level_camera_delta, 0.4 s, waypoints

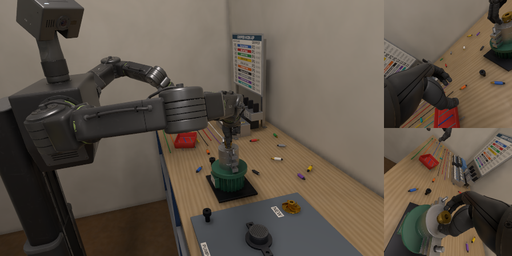R 97 413 855, 0 100 -3, 14 3 99, 32, tips 13 18 105, 20 62 105, 5 62 105, -9 35 47, -18 35 43. L -73 364 1098, 0 100 0, -98 0 -22, 38, tips 12 -14 104, 20 -65 106, 6 -65 106, -9 -34 55, -18 -33 50. Base. Camera 604, -3 37 93, 100 9 0

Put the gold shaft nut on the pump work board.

R498499501502601500505t500497500i500502500m500502500r500499504l500498504 L500500501500500500501t500500500i500499500r500500499l499500499 B500500500
